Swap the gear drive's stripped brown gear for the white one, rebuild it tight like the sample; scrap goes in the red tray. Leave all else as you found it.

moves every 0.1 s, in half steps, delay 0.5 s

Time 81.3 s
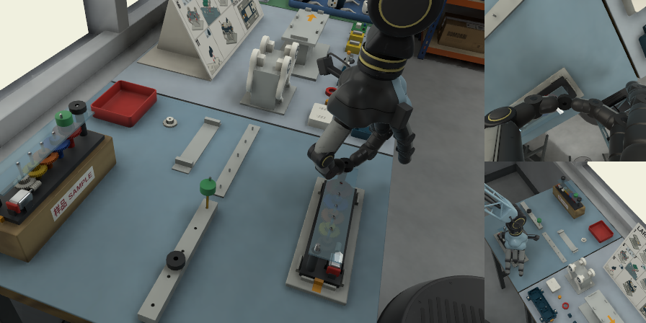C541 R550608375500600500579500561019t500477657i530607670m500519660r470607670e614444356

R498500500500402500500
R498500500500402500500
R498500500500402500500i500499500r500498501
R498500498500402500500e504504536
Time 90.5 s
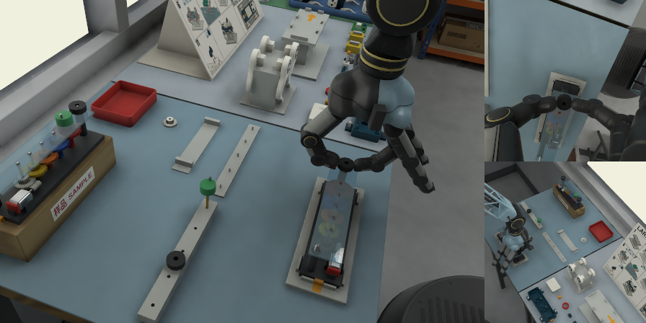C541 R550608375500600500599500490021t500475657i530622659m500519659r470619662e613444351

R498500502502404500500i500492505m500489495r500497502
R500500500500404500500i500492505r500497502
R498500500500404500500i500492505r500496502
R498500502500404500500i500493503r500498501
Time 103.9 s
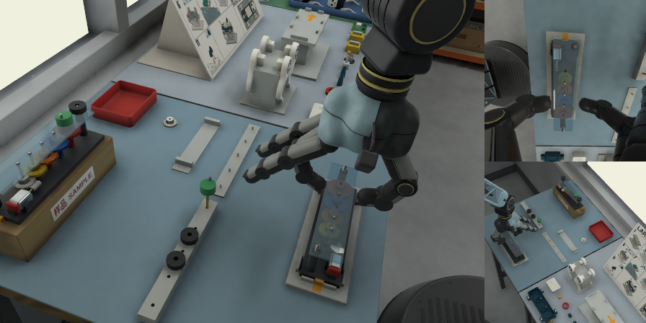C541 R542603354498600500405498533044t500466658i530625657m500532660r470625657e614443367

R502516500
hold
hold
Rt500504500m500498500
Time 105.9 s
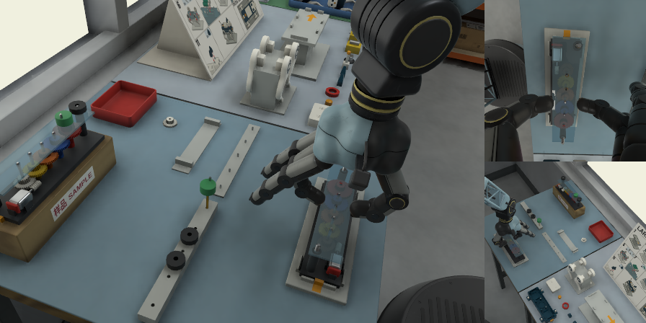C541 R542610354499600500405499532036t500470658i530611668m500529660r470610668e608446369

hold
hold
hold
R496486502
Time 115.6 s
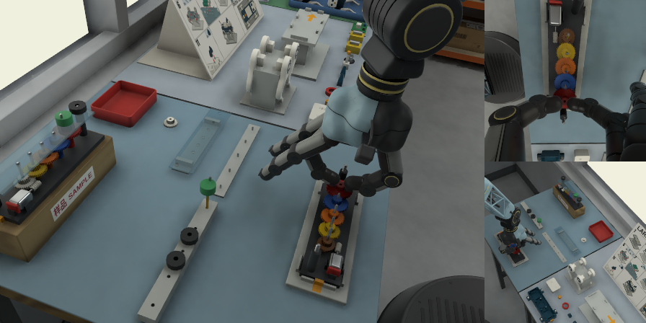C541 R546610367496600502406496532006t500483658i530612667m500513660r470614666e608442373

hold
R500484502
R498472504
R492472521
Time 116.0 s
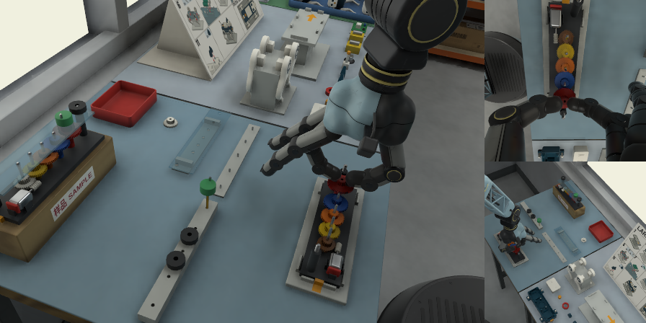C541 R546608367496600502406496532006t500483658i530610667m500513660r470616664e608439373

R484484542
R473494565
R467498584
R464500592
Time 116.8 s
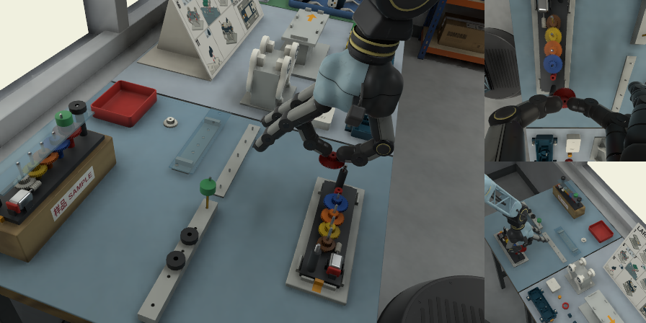C541 R542603377496600501406496532006t500483658i530610668m500513660r470616664e612438377

R485536534
R494544515
R498548504
R502546498
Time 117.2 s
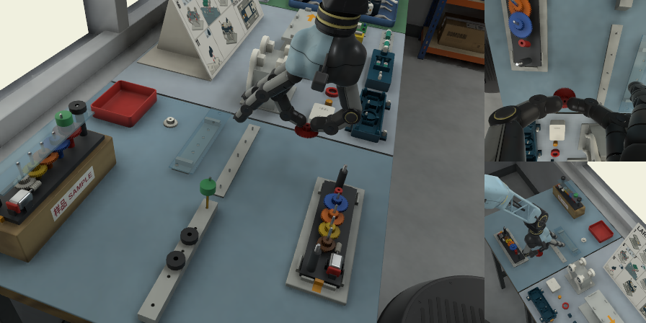C541 R534604396496600501406496533006t500483658i530610668m500513660r470616664e608442387

R502540498
R500524500
hold
hold
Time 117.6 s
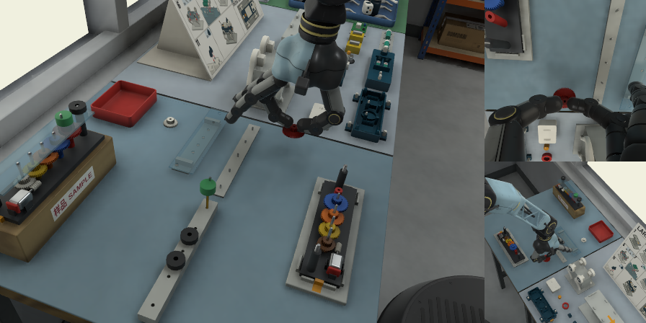C541 R532612403496600501406496533006t500483658i530610668m500513660r470616664e602448393

Rm500496497
R500502500
R500512500
R500520500t500501500m500497499
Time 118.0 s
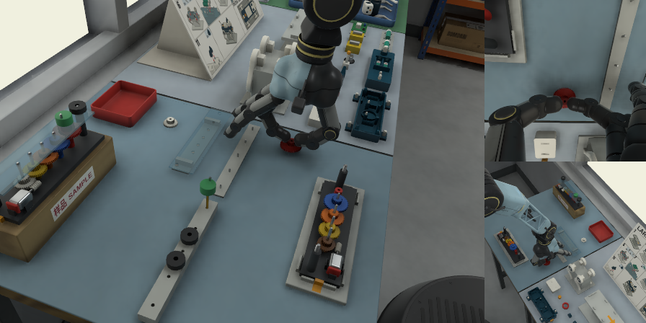C541 R532619403496600501406496533006t500483658i530610668m500513660r470616664e597452394

R500516500m500499500
Rt500499500m500501500
hold
Rt500498500m500502500
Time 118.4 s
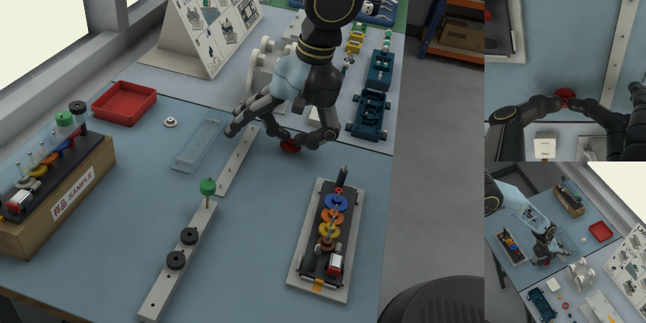C541 R532619403496600501406496533006t500483658i530610668m500513660r470616664e597452394

Rt500497500i500506496m500504500r500503497
Ri500510493r500506495
Ri500510493r500505496
Ri500508494
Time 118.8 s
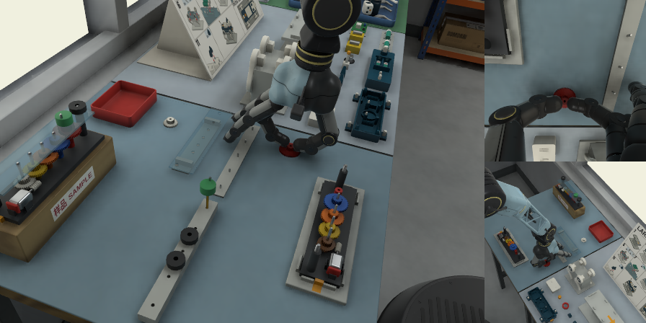C541 R532622403496600501406496533007t500483658i530610668m500513660r470616664e595453394

Ri500505496r500505495
Ri500503497
Ri500502498r500504496
hold
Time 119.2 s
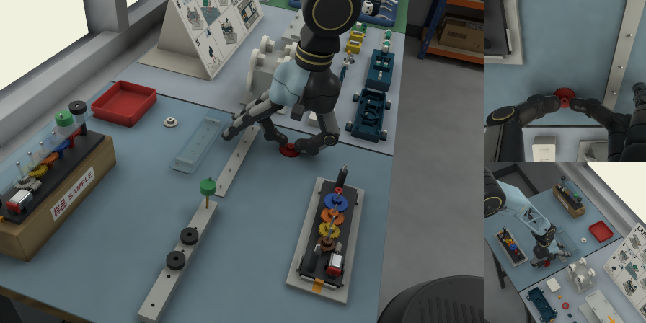C541 R532622403496600501406496533013t500481658i530617663m500517660r470618663e595453394

Rr500505496
Rr500505496
R500498500
R500480500
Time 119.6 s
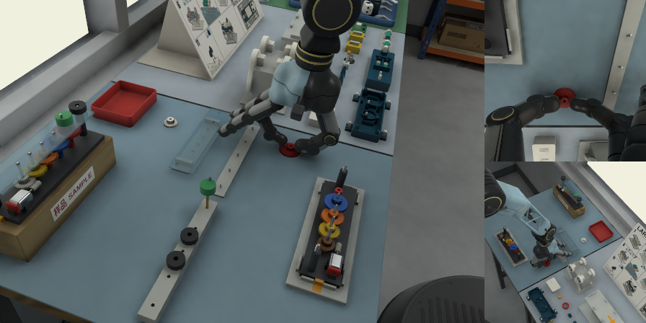C541 R532622403496600501406496533014t500480658i530623658m500517660r470620661e595453394

R502458500
R503442492
R506438479
R511444457
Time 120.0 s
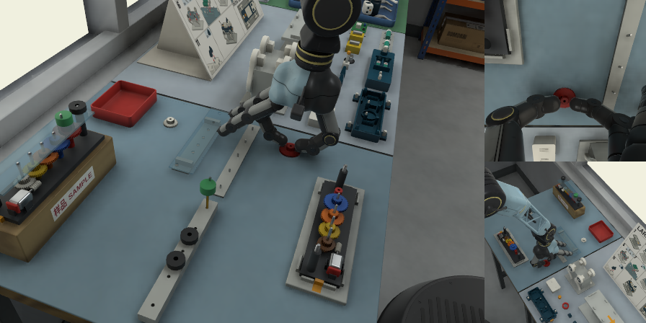C541 R532622403496600501406496533014t500480658i530624657m500517660r470624658e595453394

R519452434
R523466417e530470459
R525478409
R526488407
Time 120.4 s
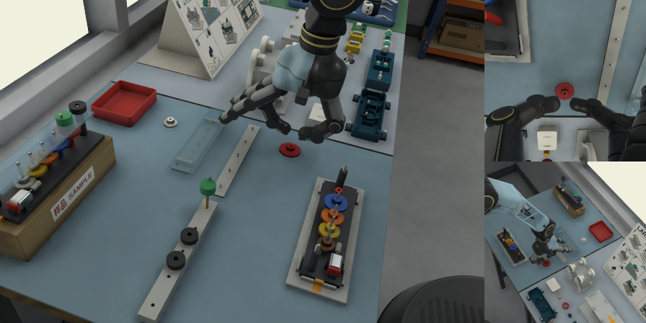C541 R532613402496600502406495533014t500480658i530624657m500517660r470624658e600449393

R528494405
R527498411
R522502421
R516506440
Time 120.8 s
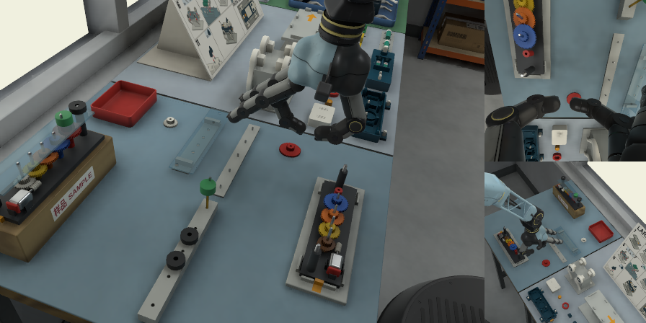C541 R536603387496600502406495533014t500480658i530624657m500517660r470624658e608442384

R512510461
R506508481
hold
R500500500
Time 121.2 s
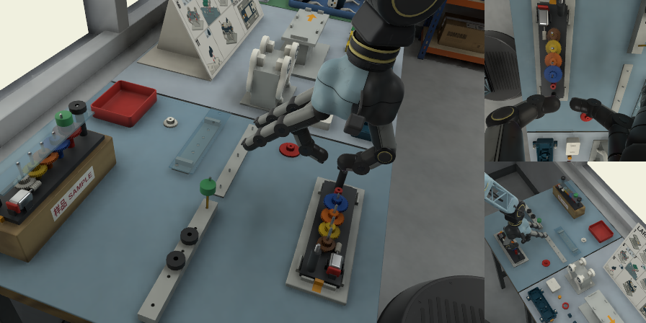C541 R542602368496600502406495533014t500480658i530624657m500517660r470624658e611438374

hold
R500502500
R500516500
R500532500
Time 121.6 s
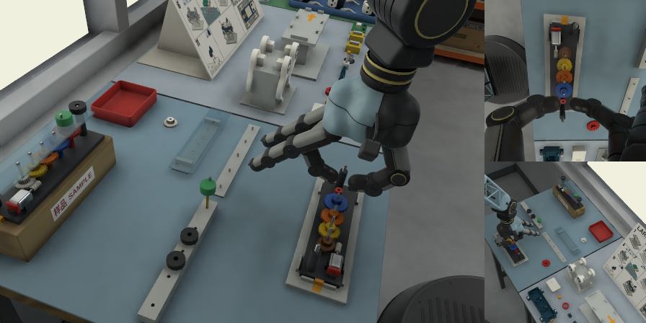C541 R544604361496600502406496533014t500480658i530624657m500517660r470624658e610438369

R500540500
R500536500
R500520500
hold
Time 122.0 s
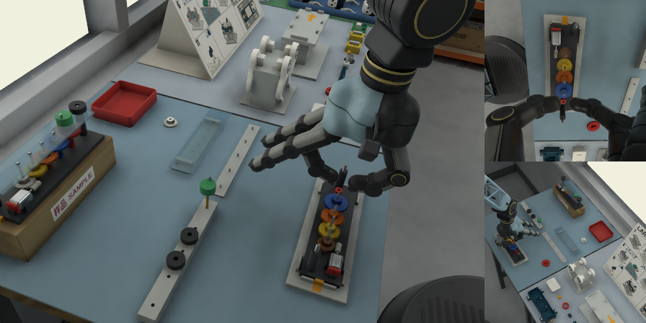C541 R544604361496600502406496533014t500480658i530624657m500517660r470624658e610438370

hold
R500500500t500502500m500498500r500501499
Rt500505500m500495500
Rt500505500
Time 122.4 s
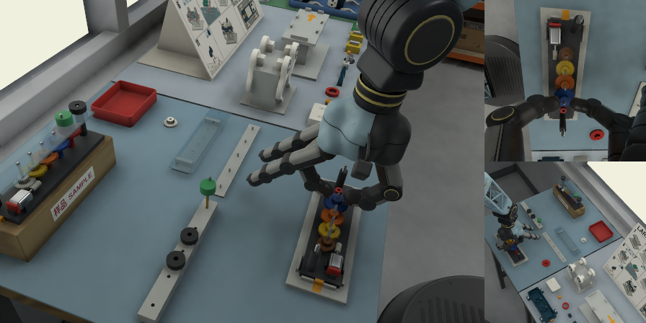C541 R544612361496600502406496533014t500480658i530624657m500517660r470624658e603441369

Rt500505500m500495500
Rt500499500m500499500
Rt500500498i500497503m500497498r500500499
Ri500493506r500498502
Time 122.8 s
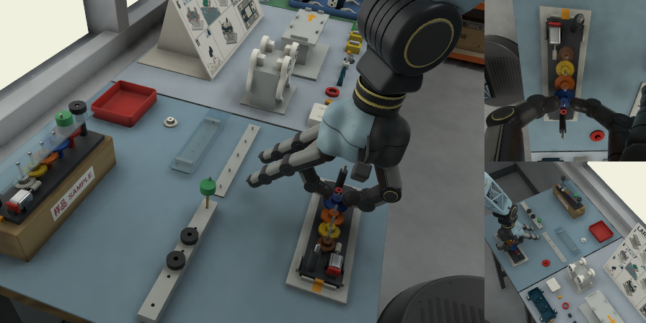C541 R544612361496600502406496533012t500481658i530624657m500516660r470623658e603442369

Rt500502499m500497499r500497503
Ri500494505r500498502
Ri500495504
Ri500495503m500497499r500498501
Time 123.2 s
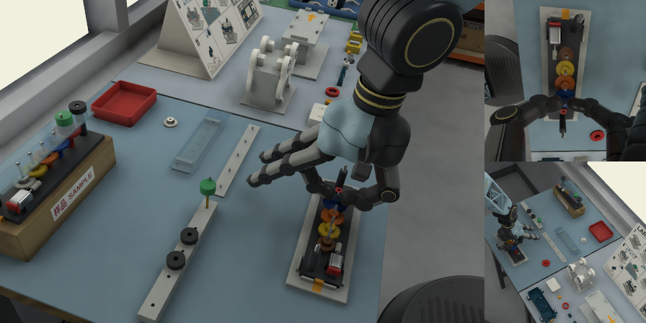C541 R544612361496600502406496533007t500484659i530624657m500513661r470623659e603442369

R500500500
R500490500i500497502e501490506
R500476500e501476506
R500468502e498468502
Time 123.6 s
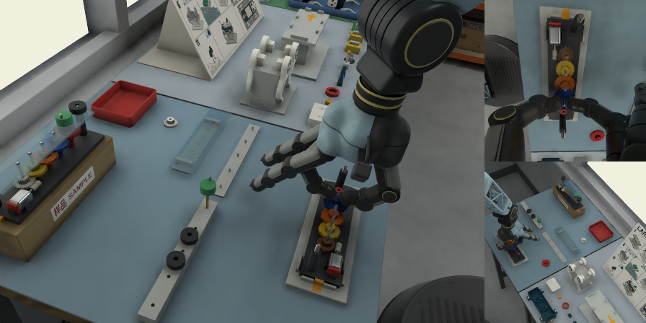C541 R544612361496600502406496533006t500483658i530617663m500513660r470619662e603442369

R500472500e498472500
Re498486500
hold
hold
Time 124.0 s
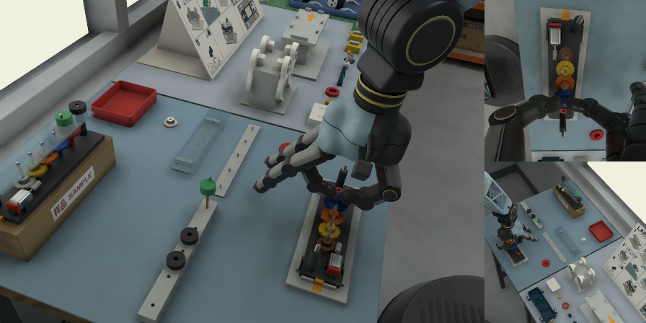C541 R544610361496600502406496533006t500483658i530612667m500513660r470612668e603441370

hold
hold
R496488504
R492480515
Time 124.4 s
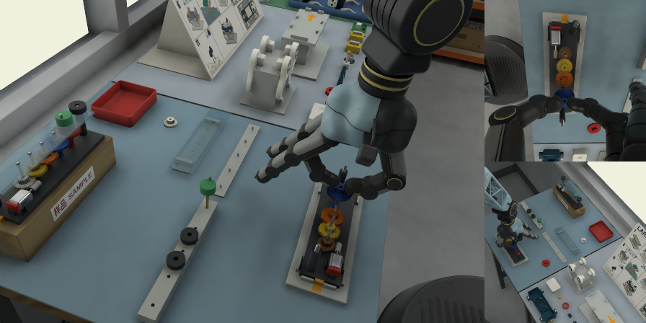C541 R544606361496600502406496533006t500483658i530611667m500513660r470611668e603436370

R480482538
R468490562
R458496579
R455500587
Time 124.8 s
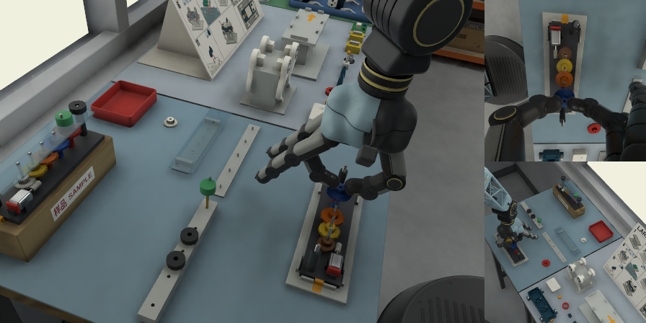C541 R544606361496600502406496533006t500483658i530611667m500513660r470611668e603436370

R453506585
R456514579
R468524558
R482534536
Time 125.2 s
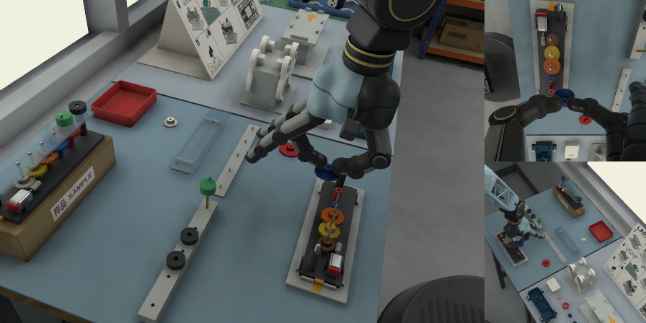C541 R539603370496600501406496532006t500483658i530611667m500513660r470611668e604436374

R492544517
R497548506
R500548500
R500540498
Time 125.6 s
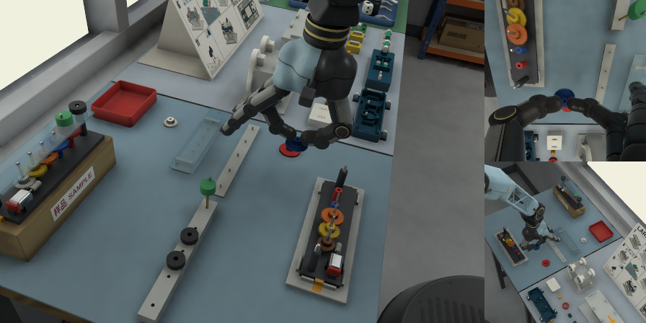C541 R529605387496600501406496532006t500483658i530611667m500513660r470611668e600440385

R502526498
hold
hold
hold
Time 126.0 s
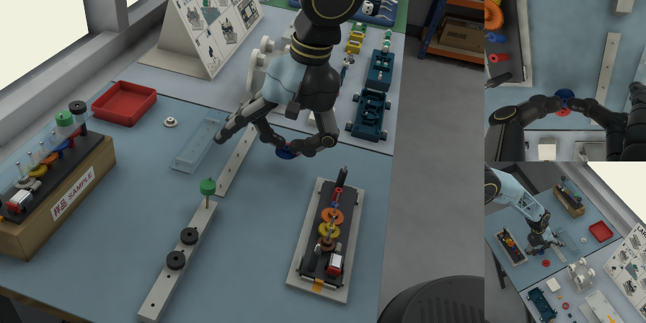C541 R527614391496600501406496533006t500483658i530611667m500513660r470611668e593446389

R500512500
R500522500i500499500r500505497
R500518500t500501500m500499500r500502499
Rt500499500i500501500m500501500r500499500
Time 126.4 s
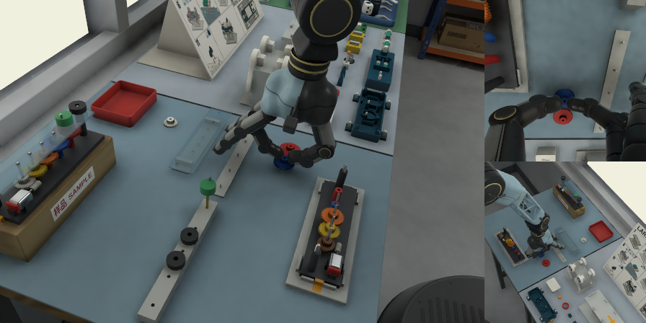C541 R528619390496600501406496533006t500483658i530611667m500513660r470611668e589450389

hold
Rt500498500m500502500r500497502
Rt500496500i500503497m500505500r500503499
Rt500497500i500505496m500504500r500505497
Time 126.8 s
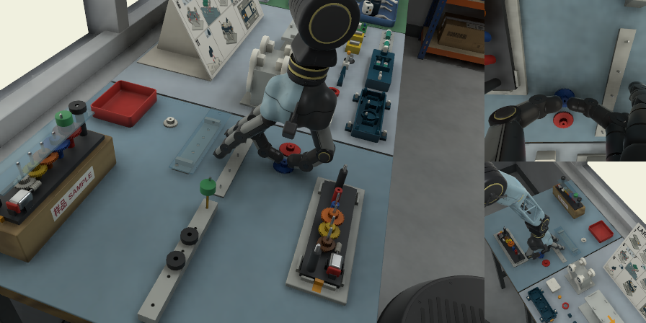C541 R528622390496600501406496533006t500483658i530610668m500513660r470613667e587451389

Rt500499500i500507494r500510492
Ri500509493r500507494
Ri500507494
Rr500505496
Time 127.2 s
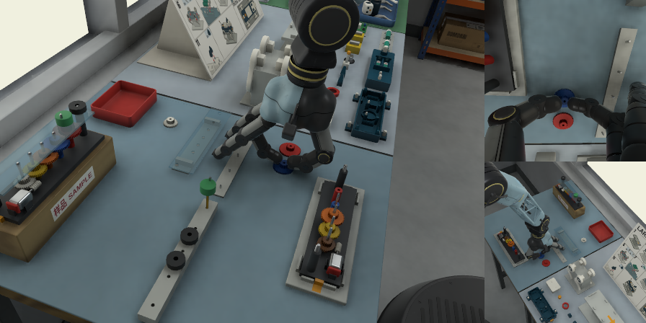C541 R528622390496600501406496533009t500482658i530612667m500514660r470611668e587451389

Ri500502498
Ri500504496r500505496
Rr500505495
hold
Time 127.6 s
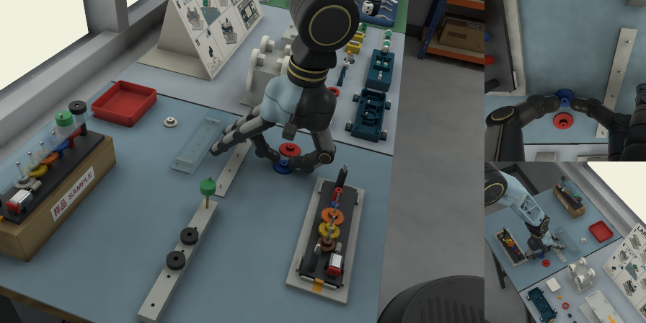C541 R528622390496600502406496533014t500480658i530621660m500517660r470617664e587451389

R500496502
R500476500i500503497r500505496
R500454498
R505438487
R513436472
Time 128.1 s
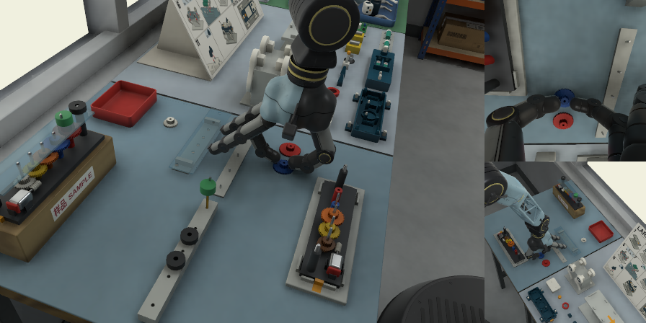C541 R528622390496600502406496533014t500480658i530622660m500517660r470622660e587451389

R521442448i500503497r500502498
R530454424
R535470410
R538482403i500503497
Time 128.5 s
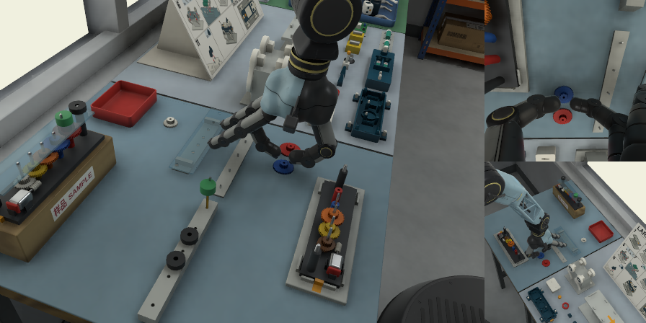C541 R527617390496600502406496532014t500480658i530621660m500518660r470622659e590448388

R536492406
R533498414i500503497r500503497e510488463
R527504435i500503497e503494476
R519510456i500506495e496500482
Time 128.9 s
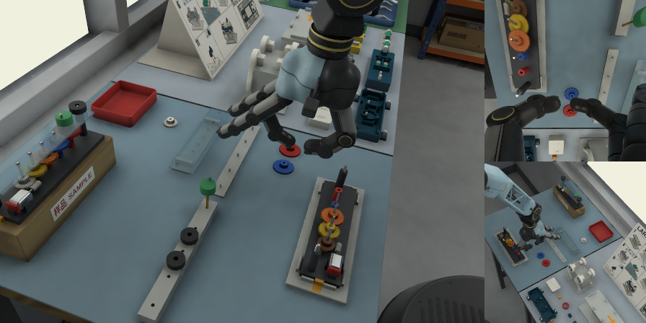C541 R532605380496600502406495533014t500480658i530620661m500518660r470623659e600439381

R508508477498500500500e495502490
Ri500508493
Ri500503497
hold
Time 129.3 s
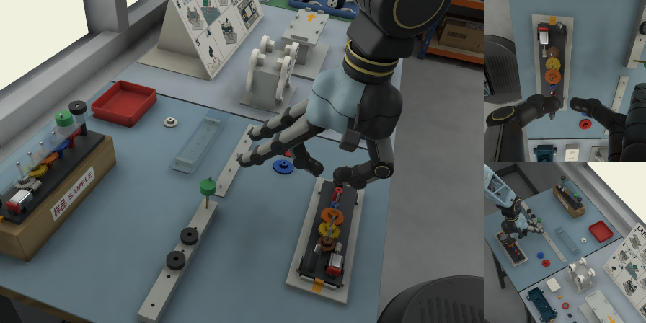C541 R539602361496600502406495533014t500480658i530619662m500518660r470623659e604435370

R500504500
R502520500
R500538500
R500546500
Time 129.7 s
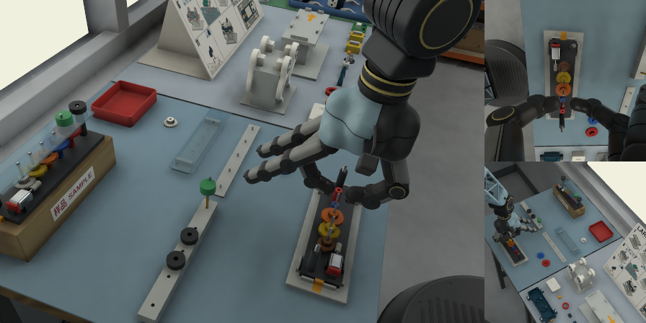C541 R542604355496600502406495533014t500480658i530624658m500518660r470622659e603435367

R500540500
R502524500
R500508500500500500500
hold
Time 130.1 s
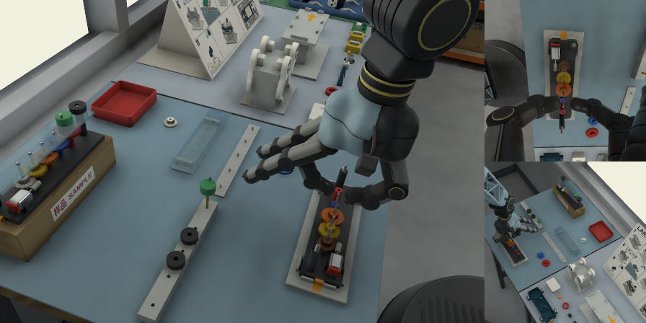C541 R542605355496600501406495533014t500480658i530624657m500518660r470622659e602436367

Rt500502500m500498500r500502498
Rt500505500m500494500
hold
Rt500505500m500494500
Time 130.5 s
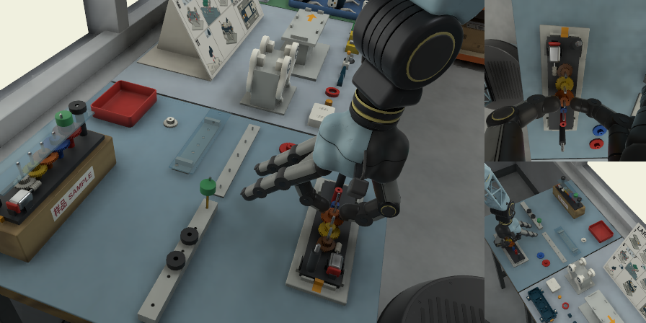C541 R542613355496600501406496533014t500480658i530624657m500518660r470622659e595440366

Rt500500499m500498499
Rt500500498i500496504m500497497r500501499
Ri500493506r500499501
Rt500502499i500493506m500496498r500497502
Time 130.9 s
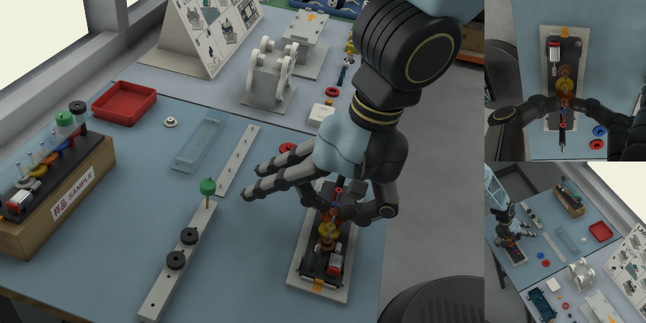C541 R542613355496600501406496533008t500483658i530624657m500514661r470622660e595440366

Rm500497499r500498502
Ri500496503r500498502
Ri500496503r500496503
Rr500498501
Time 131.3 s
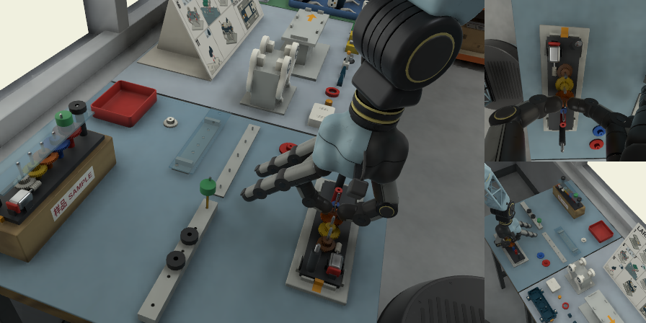C541 R542613355496600501406496533007t500483658i530623658m500513660r470621661e595440366

R500490500i500497502e500490502
R500474500e500474502
R500462502e500464500
R502466502i500498501e498466500
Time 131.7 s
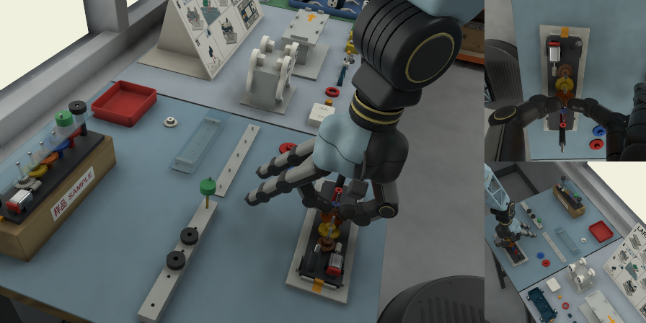C541 R542613355496600501406496533006t500483658i530616664m500513660r470618663e595440366

R500480500e498480500
R500494500e498494500
hold
hold
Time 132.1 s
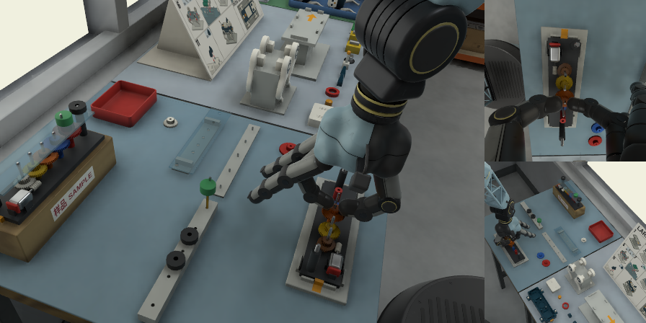C541 R542609355496600501406496533006t500483658i530613667m500513660r470611668e595438366

R500496500
R496488504
R491482513
R479484532
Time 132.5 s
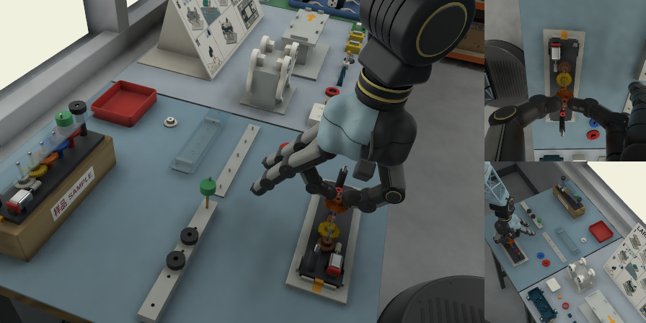C541 R542606355496600501406496533006t500483658i530611668m500513660r470611668e595433366

R463490550
R449496566
R445500574
R447508574
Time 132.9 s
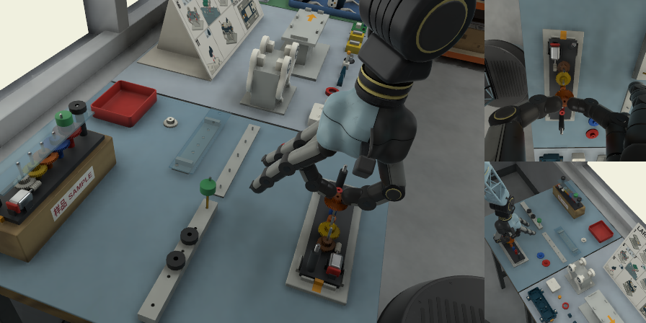C541 R541604355496600501406496533006t500483658i530611668m500513660r470611668e596433366

R453516565
R465526546
R479536526
R491544511
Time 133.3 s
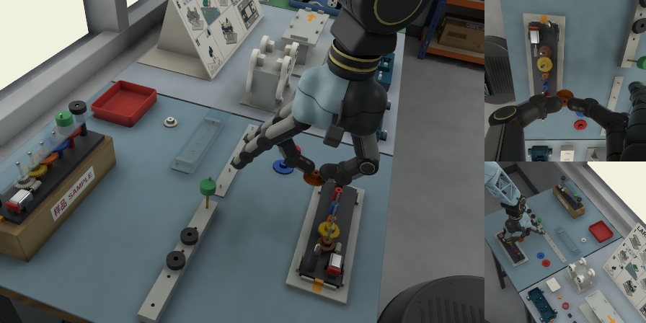C541 R533603366496600501406496533006t500483658i530611668m500513660r470611668e595434373

R498546502
R502544500
R500538500
R500524500
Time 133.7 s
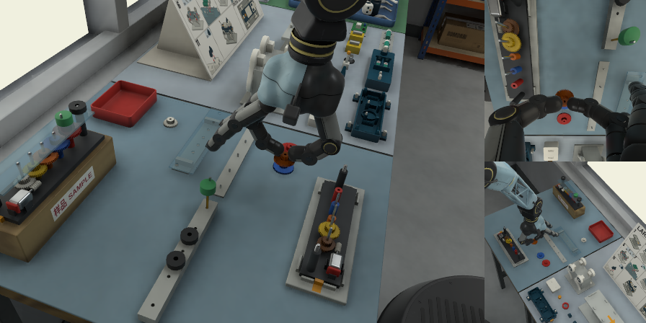C541 R524607378497600501406496533006t500483658i530611667m500513660r470611668e590439382

R500508500
hold
hold
R500512500
